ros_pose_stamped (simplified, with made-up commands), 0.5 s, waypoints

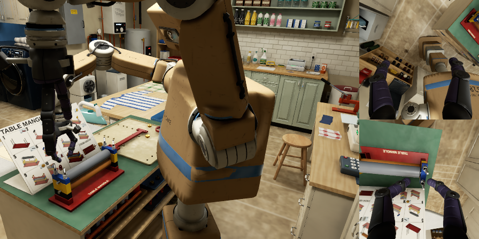R 450 -202 218, 1 0 -100, 59 81 0, 36, tips 0 -27 146, 0 25 147. L 340 232 520, 0 0 -100, 0 -100 0, 126, tips 0 75 146, 0 -74 147. Base. Camera 219 705 725, -20 -90 -38, -98 20 4
right_pose: {position: {x: 0.4496, y: -0.2015, z: 0.2182}, orientation: {x: 0.311, y: 0.950, z: 0.001, w: 0.004}}
right_gripper: {position: 0.0356}
right_thumb: {thumb_x: 0.0000, thumb_y: -0.0268, thumb_z: 0.1462}
right_index: {index_x: 0.0000, index_y: 0.0254, index_z: 0.1471}
left_pose: {position: {x: 0.3398, y: 0.2324, z: 0.5204}, orientation: {x: 1.000, y: 0.000, z: -0.001, w: 0.001}}
left_gripper: {position: 0.1261}
left_thumb: {thumb_x: 0.0000, thumb_y: 0.0746, thumb_z: 0.1460}
left_index: {index_x: 0.0000, index_y: -0.0740, index_z: 0.1466}
base: {forward: 0.0000, left: 0.0000, turn_left: 0.000}

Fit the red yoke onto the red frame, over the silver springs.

right_pose: {position: {x: 0.3965, y: -0.3914, z: 0.2185}, orientation: {x: 0.066, y: 0.998, z: 0.000, w: 0.003}}
right_gripper: {position: 0.0421}
right_thumb: {thumb_x: 0.0000, thumb_y: -0.0297, thumb_z: 0.1461}
right_index: {index_x: 0.0000, index_y: 0.0290, index_z: 0.1470}
left_pose: {position: {x: 0.3400, y: 0.2304, z: 0.5207}, orientation: {x: 1.000, y: 0.000, z: -0.001, w: 0.001}}
base: {forward: 0.0001, left: 0.0001, turn_left: 0.000}
